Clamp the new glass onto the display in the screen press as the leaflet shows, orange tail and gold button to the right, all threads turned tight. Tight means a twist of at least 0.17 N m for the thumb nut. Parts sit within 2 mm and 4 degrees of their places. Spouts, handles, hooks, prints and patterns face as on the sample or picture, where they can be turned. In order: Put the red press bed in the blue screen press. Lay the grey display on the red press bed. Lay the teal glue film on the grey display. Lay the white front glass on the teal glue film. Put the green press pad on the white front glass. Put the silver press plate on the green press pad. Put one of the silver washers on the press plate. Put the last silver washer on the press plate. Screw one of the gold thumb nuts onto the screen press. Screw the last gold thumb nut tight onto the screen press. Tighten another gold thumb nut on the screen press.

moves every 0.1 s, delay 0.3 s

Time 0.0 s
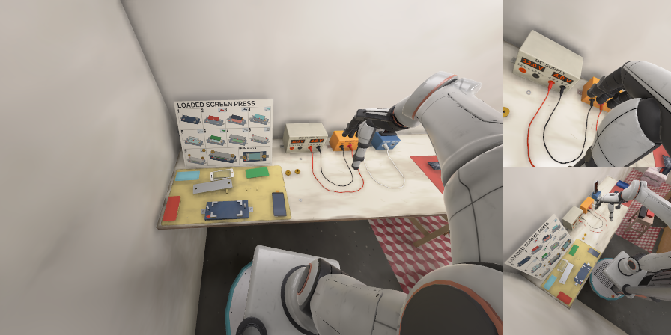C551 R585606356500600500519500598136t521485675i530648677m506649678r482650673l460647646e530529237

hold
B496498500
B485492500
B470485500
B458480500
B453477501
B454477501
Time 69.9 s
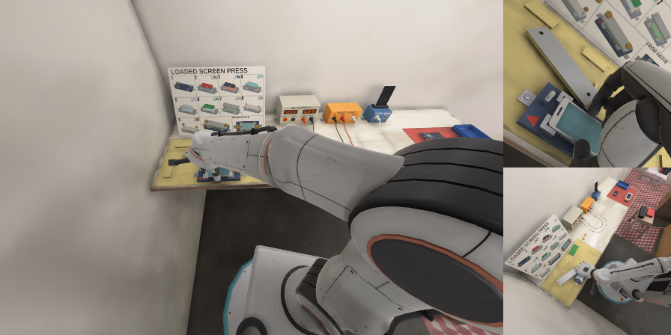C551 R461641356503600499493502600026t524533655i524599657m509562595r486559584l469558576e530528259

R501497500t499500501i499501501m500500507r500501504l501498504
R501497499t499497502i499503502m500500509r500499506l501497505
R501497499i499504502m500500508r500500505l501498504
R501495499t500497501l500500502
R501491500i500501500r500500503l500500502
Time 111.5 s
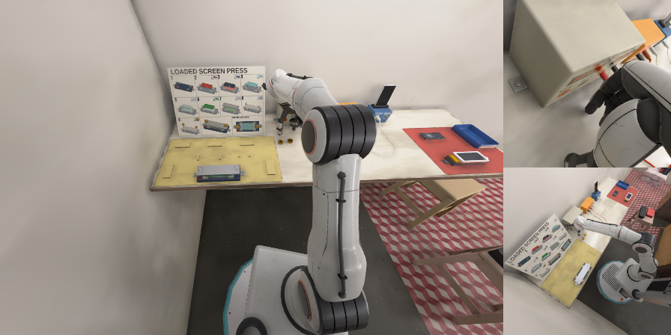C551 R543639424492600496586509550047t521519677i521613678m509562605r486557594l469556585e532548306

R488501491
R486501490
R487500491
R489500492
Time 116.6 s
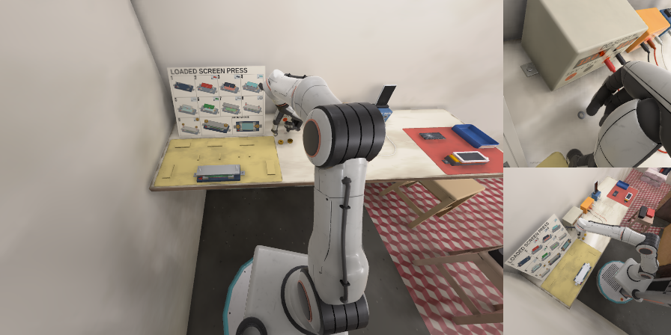C551 R535638419486599496586514549038t522524673i522605668m509562605r486557594l469556585e532544301

R507501508502499493500t502511495i501494500
R508501508502499493500t501508498
R507505506502500494500t500505499
R504509503502500496500t500502500
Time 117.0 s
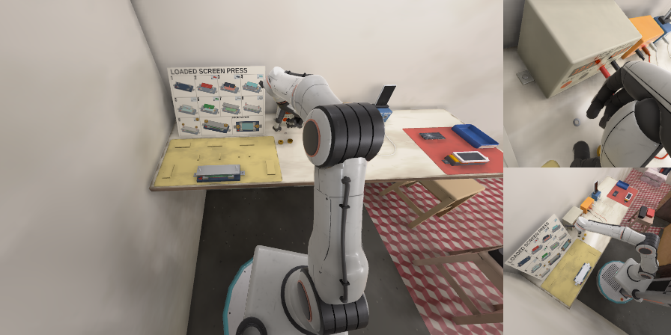C551 R538636421490599497586510550022t523534656i524592657m509561605r486557594l469556585e531545302

R502513501t500501500
R501512500t500499500
R501507499t500501499i500497498m500500499r500500499l501500499
Rt501502500i500500499m500501500r501500500l501499500
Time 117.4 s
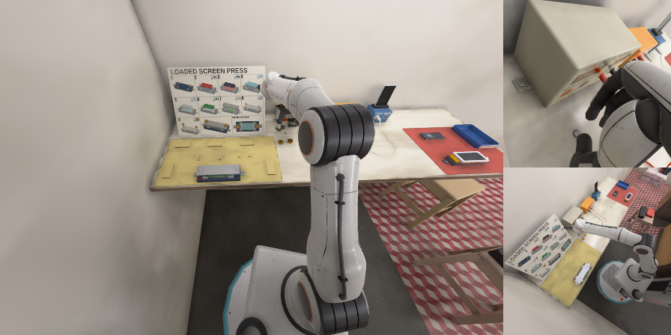C551 R541639424499600499586501551012t524542655i525589657m509561605r486557594l469556585e530547305

Rm500500501
hold
Rr499500500
R501503499
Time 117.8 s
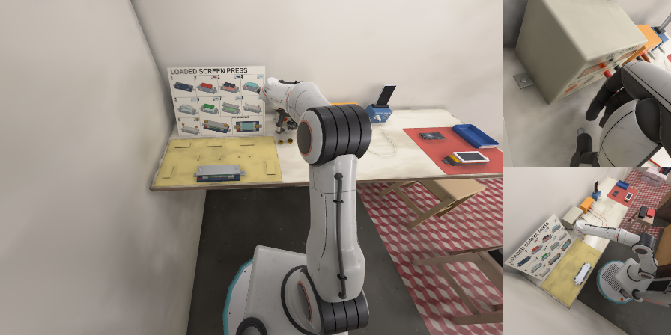C551 R541642424499600500586501551010t524543654i525588656m509561604r486557594l470556584e530547305

R501506499
R501507499500500499500
R500506499
R500505499
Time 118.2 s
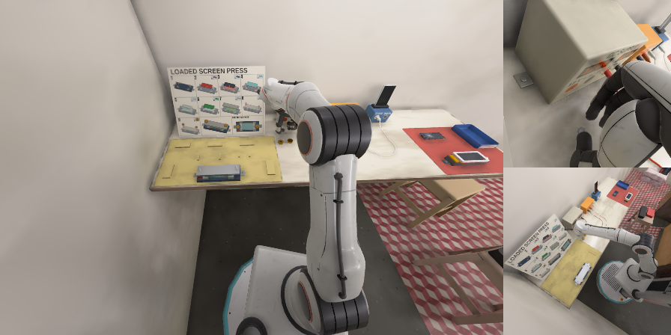C551 R541643424499600500586501551010t525544655i525590656m509561606r486557594l470555585e530547306

R501503499
R501501499
Ri500500501
hold
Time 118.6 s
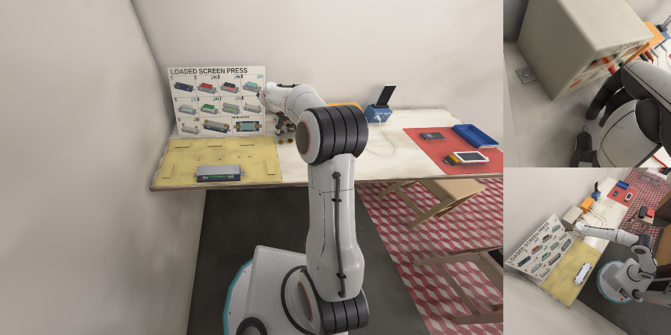C551 R541646424500600499586500551010t525544655i525589656m509561606r486557594l470555585e530548306

Rt499500500i499500501
Rt500502500i500498501
Rt500505500i500496501
Ri500496500
Ri500495500
Rt499502500i500495500
Rt500502500
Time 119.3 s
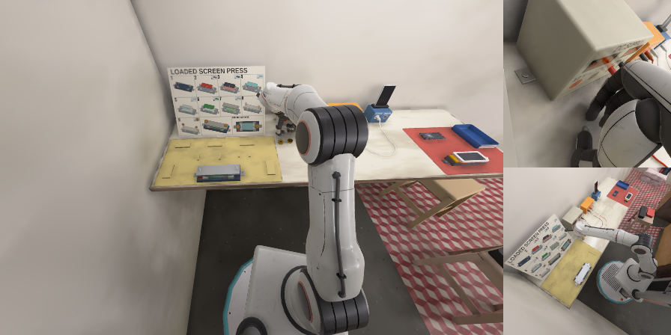C551 R541646425500600500586500551005t525547655i525587657m509561606r486557594l470555585e530548307

Rt500503500i501496501
Rt500504500i500496501
Rt500504500i501495501
Rt500500499i500499499m500501500
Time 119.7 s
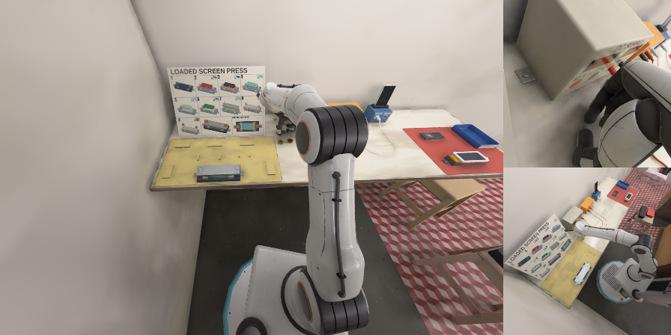C551 R541646425500600500586500551001t524550655i526583656m509561606r486557594l470555585e530548307

Rt500502498i500497498m500501497r500501497l500501498
Rm500499495r500500496l501500496
Rt500504498m500500495r500500496l501501496
Rm500500495r500500496l501501496
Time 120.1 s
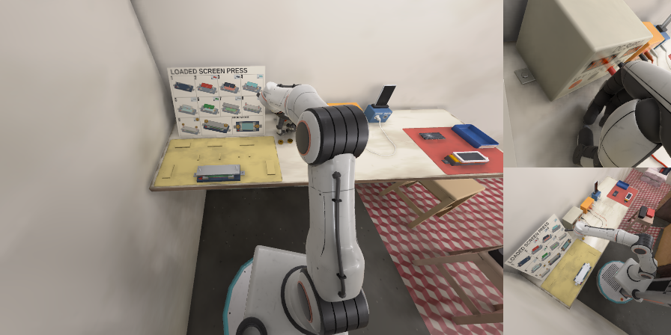C551 R541646425500600500586500551000t524551656i526580657m509561606r486557594l470555585e530548307

Rm500500495r500500496l501501496
Rm500500496r500501496l500501497
Rm500501496r500501497l500501497
R500499498
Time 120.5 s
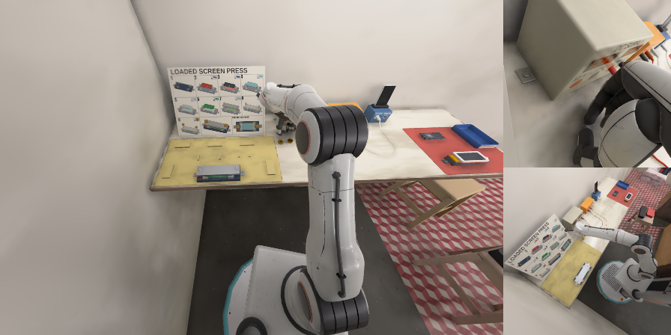C551 R541646425500600500586500551000t524551655i526580656m509562599r486557588l470557579e530548307

R500496498t501504498m500501498r500502498
R500491499
R501480499501498500500i501496499m500500499r500502498l500500499
R499470498500496500500
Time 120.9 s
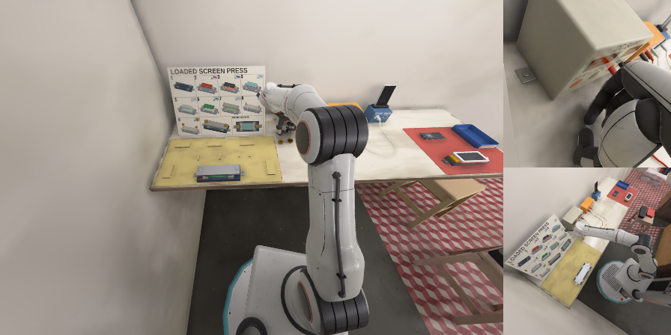C551 R541646424500600500586500551000t524551655i526580656m509563594r486558585l469558576e530548306

R492460492500494500500
R483458486500493501500
R471468477500492501500
R462483471500492500500
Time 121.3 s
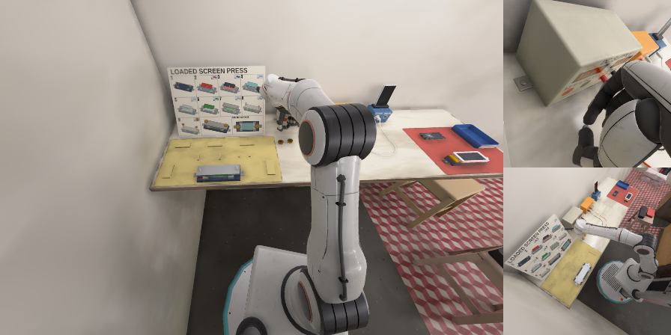C551 R541636424500600500584500554000t524551654i526580657m509563593r486560583l469558575e530546304

R457493467499492500500
R457497466499492500500
R457500466499492500500
R456500466499492501500
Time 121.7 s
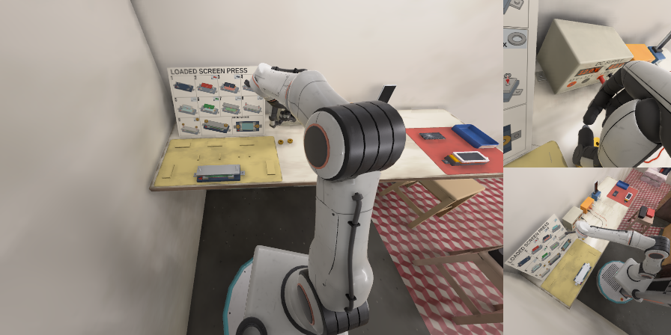C551 R526625414500600501577500564000t524551654i526580657m509563593r486560583l469558575e529538292

R457499467499492501500
R456499467499492501500
R456500466499492501500
R456500466499492501500
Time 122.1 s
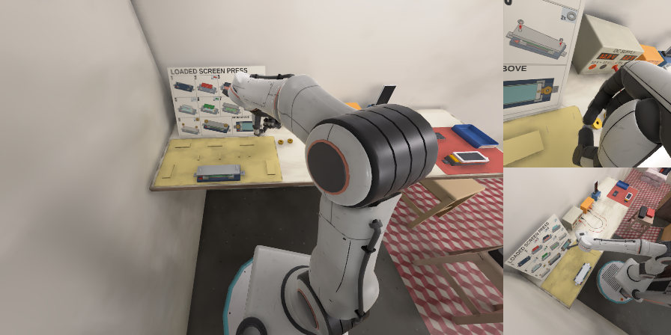C551 R507625399500600501568499573000t524551654i526580657m509563593r486560583l469558575e526534280

R456500466499491501500
R457499466499491501500
R457499466499492501500
R456500467499492501500
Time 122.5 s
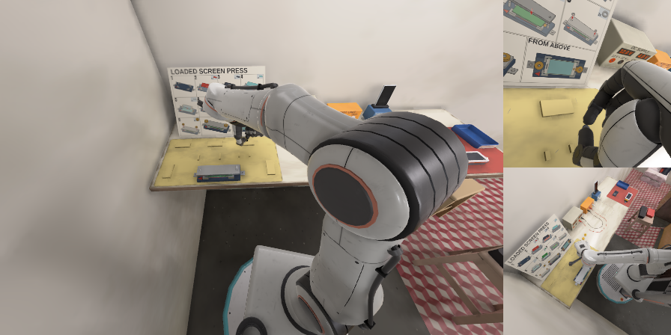C551 R487625385501600501559499581000t524551654i526580657m509563593r486560583l469558575e525531272

R455500467499492501500
R456500467499492501500
R457501467499492501500
R459503469499492501500
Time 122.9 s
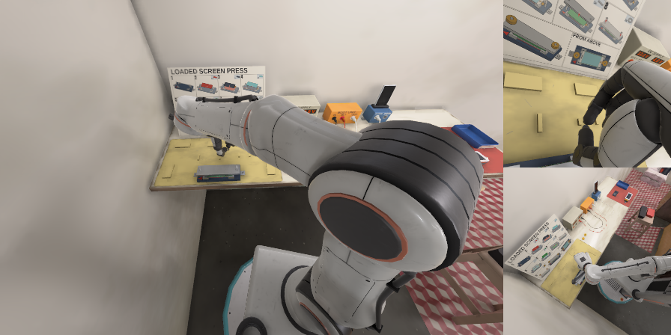C551 R470625372501600501549499587000t524551654i526580657m509563593r486560583l469558575e524530267

R467507475499493501500
R475511481499494501500
R486513489
R495513496
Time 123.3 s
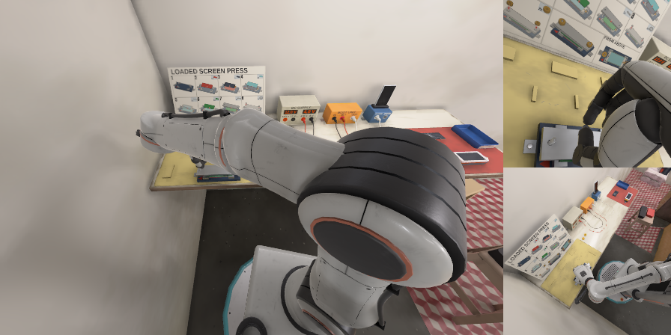C551 R450626357501600501537499593000t524551654i526580657m509563593r486560583l469558575e521530264

R500508500
R501502500
hold
Rt501503499i501496497
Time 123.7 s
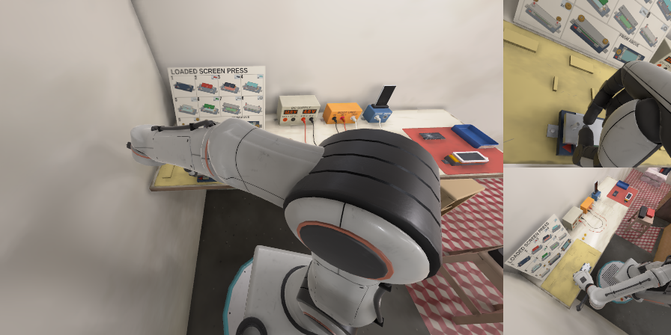C551 R444631353501600500534500594000t524551654i526580657m509563593r486560583l469558575e518531265

hold
hold
R501500500
R501500501
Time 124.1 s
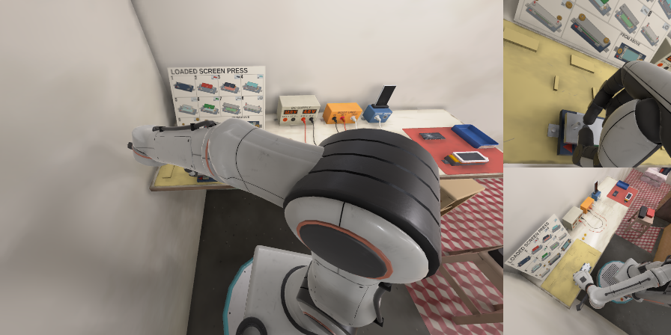C551 R444631353500600500534500594000t525551655i526580657m509563593r486560583l469558575e518531265

hold
hold
hold
R500499500
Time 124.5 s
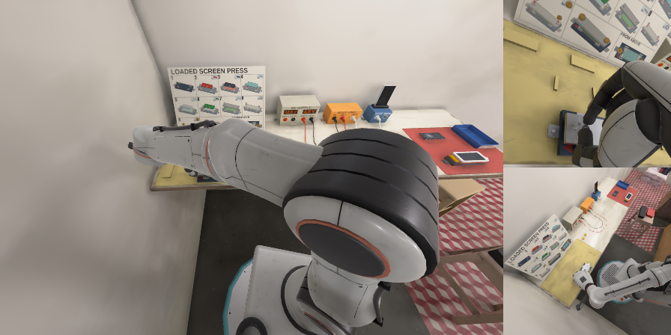C551 R444632353500600500534500594000t525551655i527580656m509563593r486560583l469558575e518531265

R498500501
R497500503
R497501503
R497501503
R498501502
R500501501
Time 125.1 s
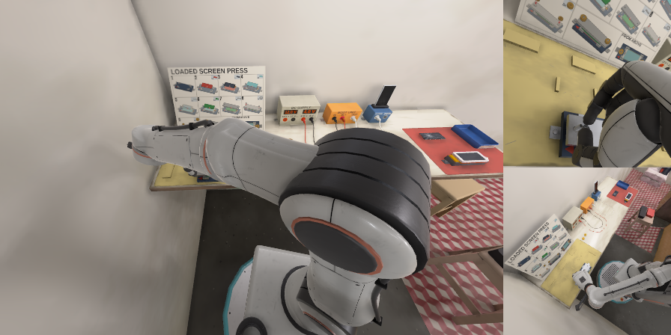C551 R443632354500600500534500594000t525551655i527580656m509563593r486560583l469558575e517532266

R501502501
R502502501
R502502500
hold
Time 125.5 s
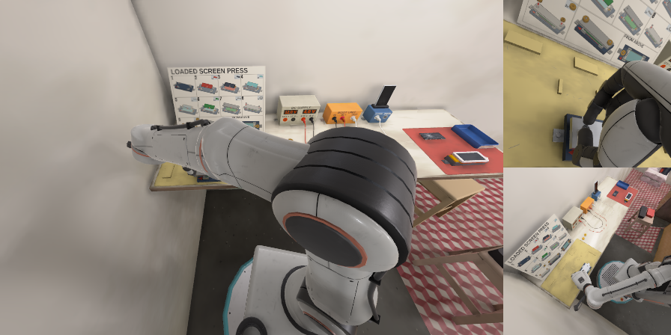C551 R442633355500600500534500594000t525551655i527580656m509563593r486560583l469558575e515532267

R501502499
R501503499
R500504499
R501505499
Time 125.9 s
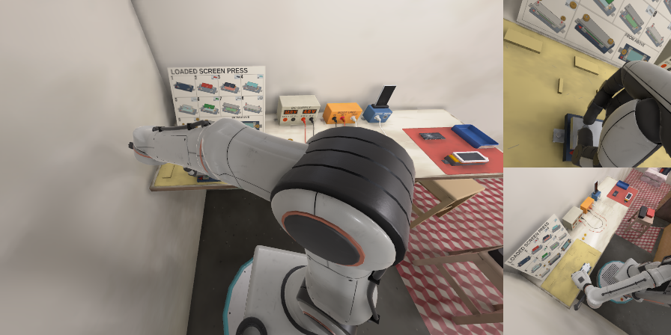C551 R442634356500600500534500594000t525551655i527580656m509563593r486560583l469558575e515532267

R501504500
hold
hold
hold
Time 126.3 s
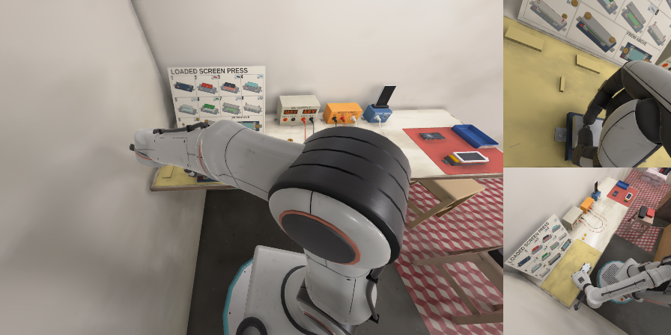C551 R442635355500600500534500594000t525551655i527580656m509563593r486560583l469558575e514533267

Rt500502499i500498499
R501498499t500501500i500499500
R501493499t500499500i500501500
R501488499t500498500i500502500
R501483500t500497500i500503500
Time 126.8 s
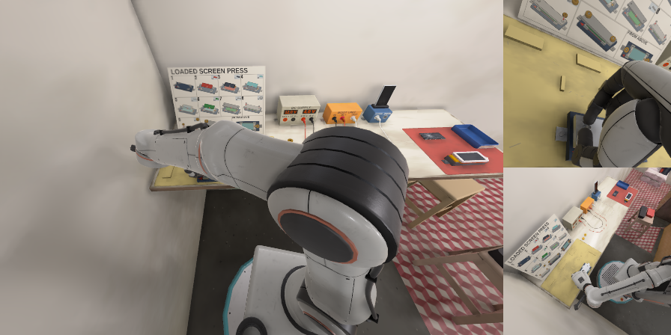C551 R442636356500600500534500594000t525550655i527580656m509563593r486560583l469558575e514533267

R501481500t500493500i499508500m500499505r500498504l501498503
R501487500t499492499i498511500m500499508r500498507l501497504
Rm500500508r500500505l501497504
Rm500500507r499501505l501499504
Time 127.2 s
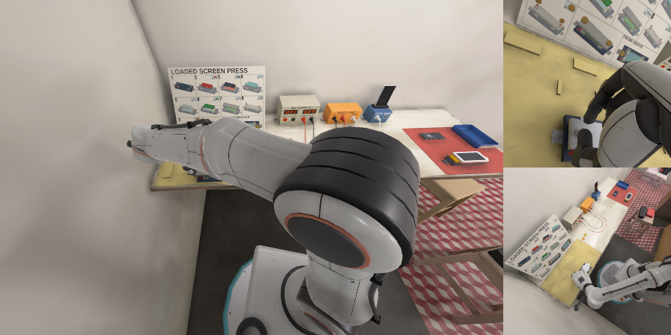C551 R442632355500600500534500594002t525549655i527581656m509563593r486560583l469558575e516532266

Rt500499500r500500503
Ri500500501
Rt500496506i498506508r500499502l500501502
Rt500482518i496523519
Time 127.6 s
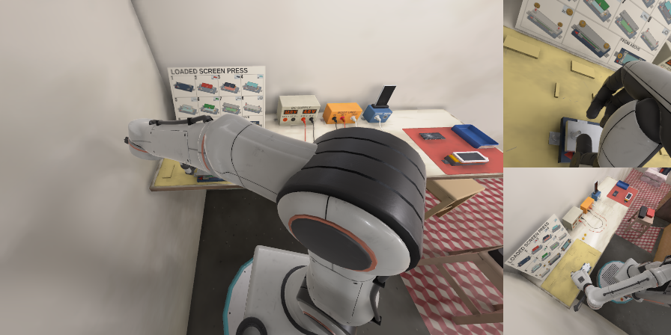C551 R442629356500600500534500594015t524541654i525592656m509562603r486559590l470554581e516532266

Rt501461522i496543520m500500501r500499502
Rt501454515i499542511l500500501
Rt498464503i501530500l500500501
Rt497482498
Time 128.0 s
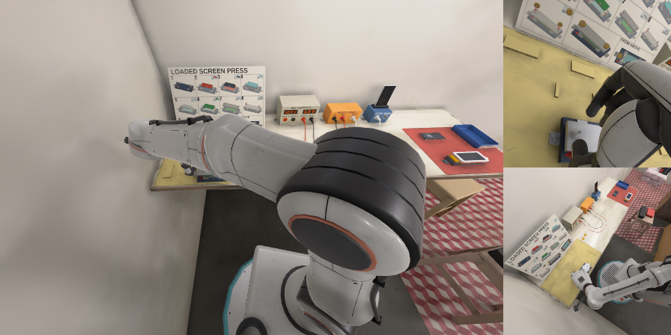C551 R442629356500600500534500594034t524529667i521609672m509562605r486558593l470555583e516532266

Rt497493498
hold
R501498499t499504501i500498501
R503490500t500510501i500492502
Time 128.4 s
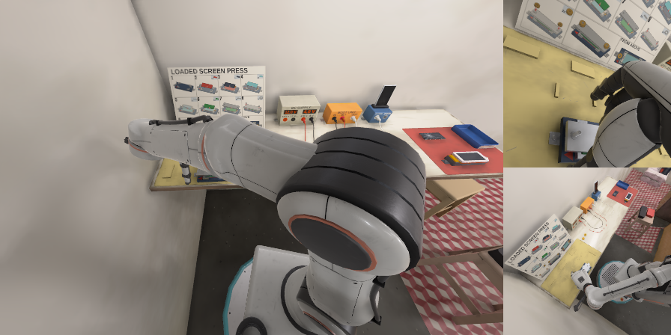C551 R442629356500600500534500594097t522486676i521647677m509562605r486557594l469555584e516532266

R508483503t500511501i500489502
R521482510t500512500i500488501
R534486516t500511500i500489500
R543492521500499500500t500511500i500491500
R548496524t500512500i500491500
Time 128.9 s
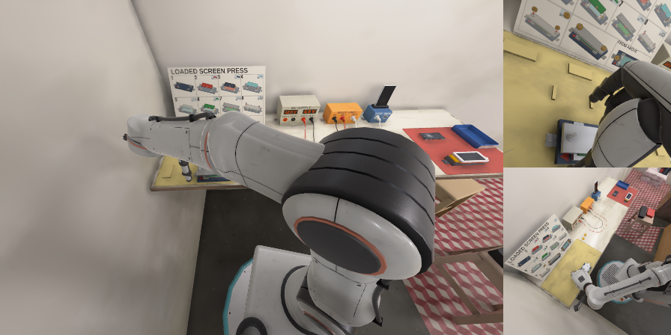C551 R444625356500600500534500594085t522494677i521640678m509562605r486557594l469555584e518531265

R551499524t500511500i500490500
R551499524t500510500i500491500
R551499524t500509500i500491500
R550499524501499499500t500509500i500490500
